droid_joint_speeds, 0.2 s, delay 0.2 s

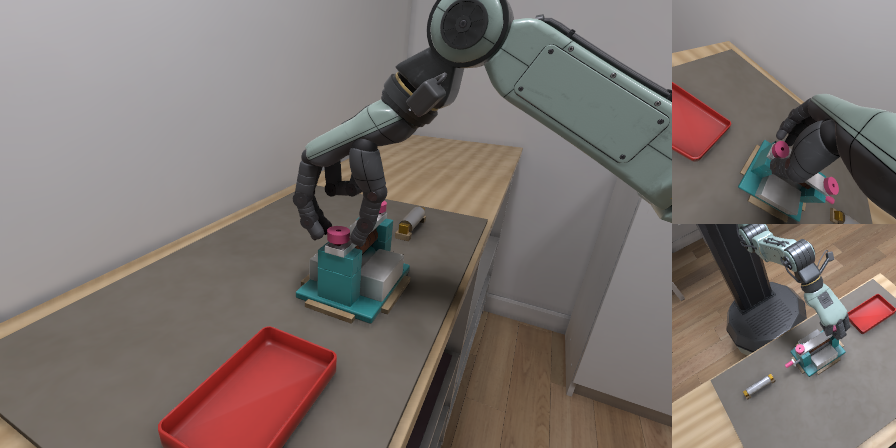R joints 1 23 95 1 -82 -1, 716 15 129, 0 1 -100, 100 1 0, 33, tips 19 30 148, 31 82 149, 8 82 150, -13 48 77. Torso joints 691. Camera 522 415 334, 41 -82 -41, -89 -46 2

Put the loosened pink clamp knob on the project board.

[-0.30, 0.15, -0.24, -0.92, -0.37, 1.47, 0.71, 0.000, 0.000, 0.000, 0.000, 0.000, 0.000, 0.000, 0.000, 0.000, 0.000, 0.000, 0.005, 0.000]
